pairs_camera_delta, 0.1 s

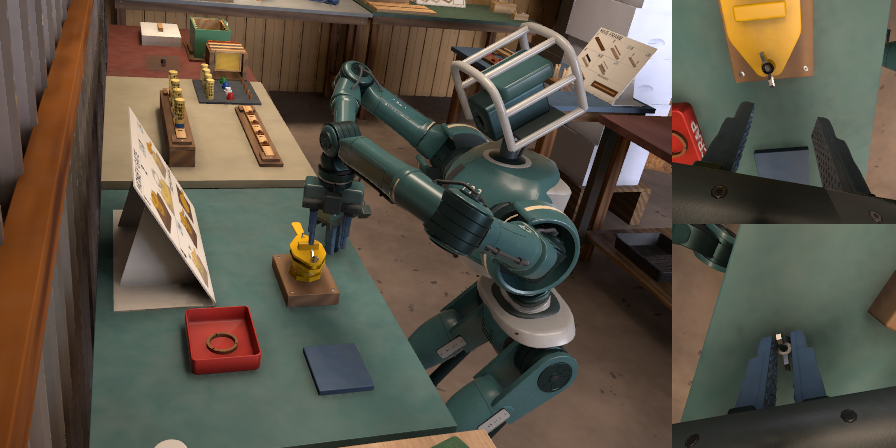R -8 54 1575, -12 88 46, -59 31 -74, 13. L -16 30 1306, -12 88 46, 99 12 2, 50. Base. Camera 787, 12 -88 -46

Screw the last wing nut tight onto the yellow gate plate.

R: position x=+0 y=+0 z=+0 grip=-13 | L: position x=+28 y=+11 z=-34 rotation rx=+0.0 ry=+0.2 rz=-0.1 grip=+20
